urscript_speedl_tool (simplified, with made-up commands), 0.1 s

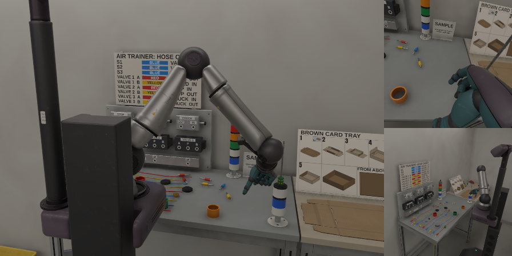R 213 474 1085, -35 91 24, 55 -1 84, 52, tips 15 1 125, 15 92 125, 6 43 74, -10 40 66, -21 39 60. Base. Camera 641, 0 24 97, 100 -1 0

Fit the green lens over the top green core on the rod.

speedl(in_tool([0.178, -0.006, 0.152, 0.11, 0.00, -0.25]), a=5)
rq_move(118)
set_thumb([0.000, 0.000, 0.000])
set_index([0.000, 0.000, 0.000])
set_middle([0.000, 0.000, 0.000])
set_ring([0.000, 0.000, 0.000])
set_little([0.000, 0.000, 0.000])
set_base([0.000, 0.000, 0.00])
